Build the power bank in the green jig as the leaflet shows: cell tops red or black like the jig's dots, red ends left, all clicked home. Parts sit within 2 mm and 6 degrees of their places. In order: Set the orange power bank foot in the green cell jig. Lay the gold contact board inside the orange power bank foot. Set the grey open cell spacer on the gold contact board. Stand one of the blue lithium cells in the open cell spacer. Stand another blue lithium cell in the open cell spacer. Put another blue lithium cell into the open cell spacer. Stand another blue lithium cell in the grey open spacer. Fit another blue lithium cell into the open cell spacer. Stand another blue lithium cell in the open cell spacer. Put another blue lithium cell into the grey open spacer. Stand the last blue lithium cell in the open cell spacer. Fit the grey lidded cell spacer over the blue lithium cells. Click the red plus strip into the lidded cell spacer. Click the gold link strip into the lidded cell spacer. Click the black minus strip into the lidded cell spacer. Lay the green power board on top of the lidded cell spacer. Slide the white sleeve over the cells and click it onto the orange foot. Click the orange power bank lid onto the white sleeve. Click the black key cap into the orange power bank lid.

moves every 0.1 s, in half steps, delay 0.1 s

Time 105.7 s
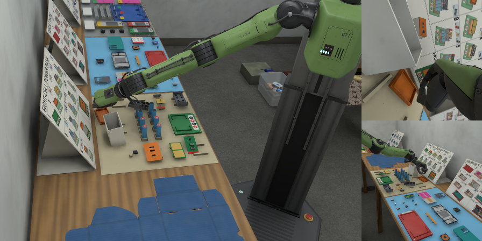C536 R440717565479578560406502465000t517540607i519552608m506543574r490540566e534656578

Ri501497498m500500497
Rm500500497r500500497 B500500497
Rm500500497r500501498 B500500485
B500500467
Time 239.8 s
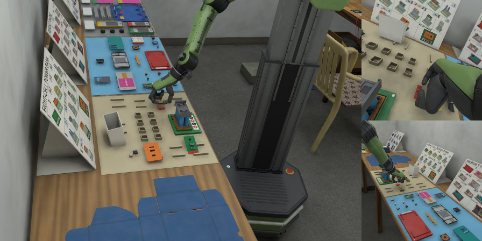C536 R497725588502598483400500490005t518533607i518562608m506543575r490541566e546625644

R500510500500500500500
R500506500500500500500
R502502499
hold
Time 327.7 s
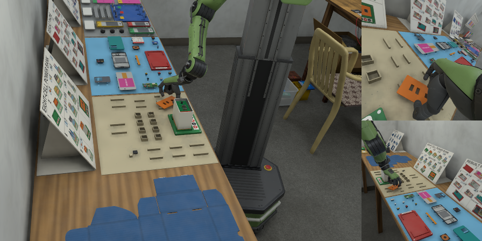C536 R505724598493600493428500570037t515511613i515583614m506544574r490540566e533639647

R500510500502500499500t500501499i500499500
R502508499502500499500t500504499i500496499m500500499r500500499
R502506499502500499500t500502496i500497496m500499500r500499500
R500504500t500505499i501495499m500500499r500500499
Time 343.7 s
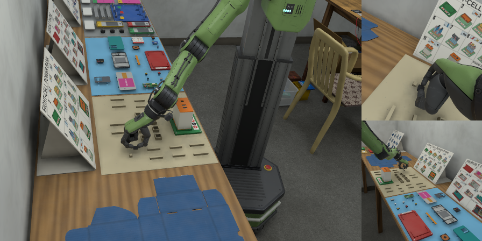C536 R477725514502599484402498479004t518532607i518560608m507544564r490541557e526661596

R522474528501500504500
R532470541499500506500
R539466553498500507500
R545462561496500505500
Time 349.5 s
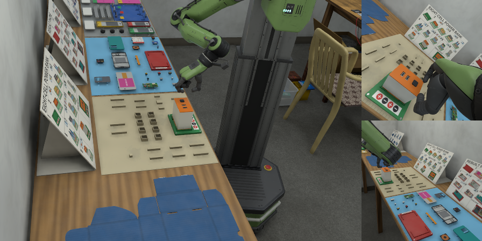C536 R523698574496600506406498465018t516524606i517570608m507544574r490540566e515653646

R514496512514486499500
R512498509509488498500
R506498505504494499500
hold
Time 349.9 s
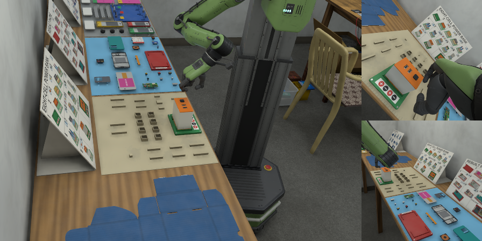C536 R526697577495598517410503456018t516524606i517570608m507544574r490540566e518656646

R500500500500500500500
hold
hold
hold
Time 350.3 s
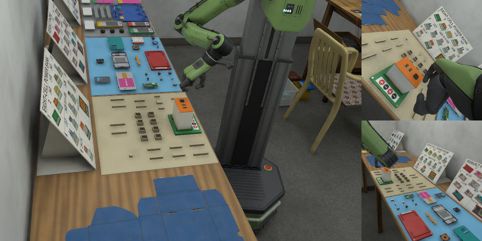C536 R527697577495598517411503455018t516524606i517570608m507544574r490540566e518656646

hold
hold
hold
hold
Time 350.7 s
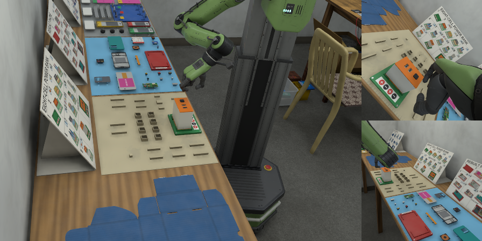C536 R527697577495598517411503455018t516524606i517570608m507544574r490540566e518656646

done
